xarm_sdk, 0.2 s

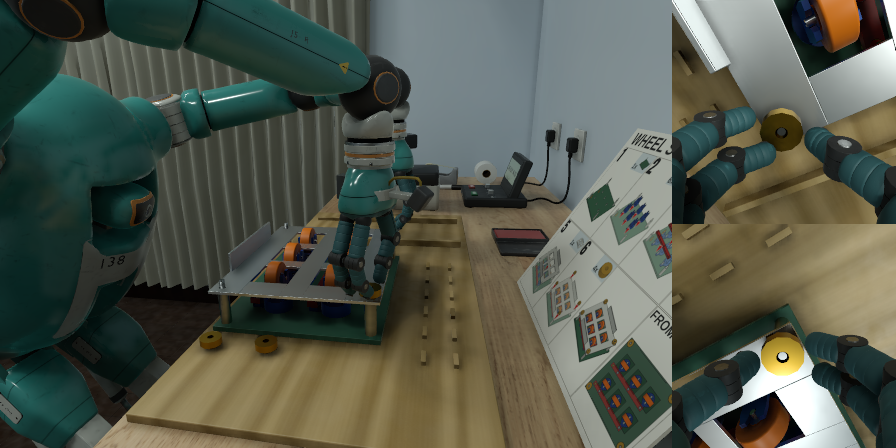R 603 -137 852, -1 -1 -100, -43 -90 1, 31, tips 0 -24 145, 12 22 146, -12 26 147. L 601 144 854, 0 0 -100, -88 48 0, 24, tips 0 22 144, 12 -26 147, -12 -12 143. Base. Camera 681 -649 1083, -22 93 -29, 98 22 -4
right.set_servo_cartesian([602.5, -136.6, 851.9, 179.3, 0.6, -25.4])
right.set_gripper_position(207)
right.move_thumb(0.0, -24.2, 144.8)
right.move_index(11.5, 21.5, 145.8)
right.move_middle(-11.5, 25.9, 146.8)
left.set_servo_cartesian([601.1, 144.4, 853.5, -179.7, 0.0, -118.8])
left.set_gripper_position(162)
left.move_thumb(0.0, 21.9, 143.9)
left.move_index(11.5, -26.2, 147.5)
left.move_middle(-11.5, -12.3, 143.4)
base.move(0.0, 0.0, 0.0)

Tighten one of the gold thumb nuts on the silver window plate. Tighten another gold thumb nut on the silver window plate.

right.set_servo_cartesian([581.3, -149.9, 870.9, 179.3, 0.6, -20.4])
right.set_gripper_position(247)
right.move_thumb(0.0, -26.1, 145.8)
right.move_index(11.5, 27.5, 146.8)
right.move_middle(-11.5, 25.5, 146.8)
left.set_servo_cartesian([596.6, 136.1, 881.5, -179.7, 0.0, -113.3])
left.set_gripper_position(259)
left.move_thumb(0.0, 27.9, 145.9)
left.move_index(11.5, -26.0, 146.8)
left.move_middle(-11.5, -27.3, 146.4)
base.move(0.3, 0.2, 0.0)
